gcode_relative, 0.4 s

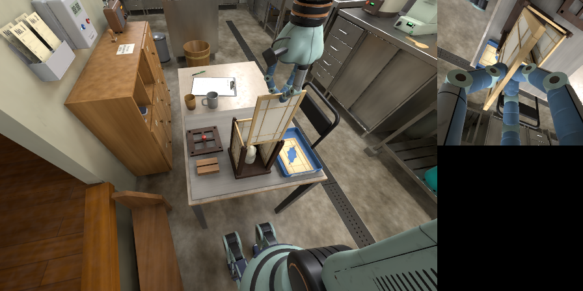R 338 -47 453, -4 -1 -100, 100 -7 -4, 2, tips 0 -12 146, 6 5 145, -5 5 145. Base. Camera 51 191 707, 56 -15 -81, -26 -97 0

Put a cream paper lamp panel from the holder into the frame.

G91 G1 X-0.7 Y0.1 Z-7.8 A0.0 B0.0 C0.0 S5.5
